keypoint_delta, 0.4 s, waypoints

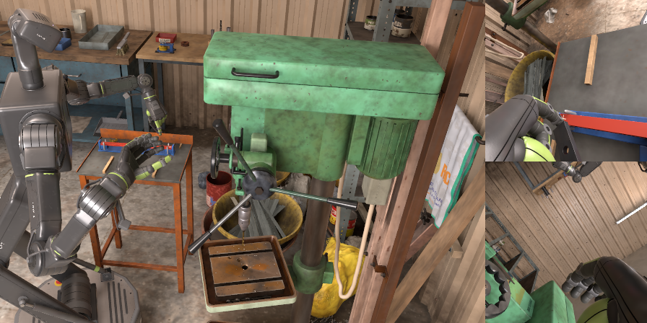R -181 627 1005, 84 -27 46, -44 12 89, 60, tips 15 9 124, 21 84 125, 4 84 125, -12 85 122, -27 87 109. L -365 1031 1874, -4 97 23, -61 -21 76, 50, tips 14 -3 125, 15 -90 125, 7 -45 63, -10 -43 56, -22 -41 51. Base. Camera 1864, 2 54 84, 100 -4 0

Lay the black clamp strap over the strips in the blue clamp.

R500500500502499496498500504t500500500i500500500m500499500r500499500l500500500 L420506512569515465500494464t500481500i501519499m500500500r500500500l501501501 B500500500
